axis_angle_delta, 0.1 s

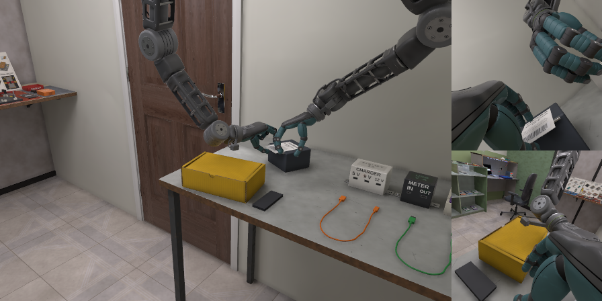R 155 -111 124, -37 0 -93, -15 99 7, 36, tips 15 21 124, 21 72 125, 4 73 125, -13 73 122. L 263 -12 89, 54 -41 -74, -59 44 -68, 33, tips 15 -23 124, 23 -71 125, 6 -71 125, -10 -40 66. Base. Camera -846 -398 539, 82 42 -37, 46 -89 0

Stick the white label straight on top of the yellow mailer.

right position: 0.0 0.0 0.0; gripper: 3.6; thumb: 0.0 0.0 0.0; index: 0.0 0.0 0.0; middle: 0.0 0.0 0.0; ring: 0.0 0.0 0.0
left position: 0.6 -0.5 -0.8; rotation: 0.92 0.38 0.08 0.2; gripper: 3.3; thumb: 0.0 0.0 0.0; index: 0.0 0.0 0.0; middle: 0.0 0.0 0.0; ring: 0.0 0.0 0.0
base: 0.0 0.0 0.0
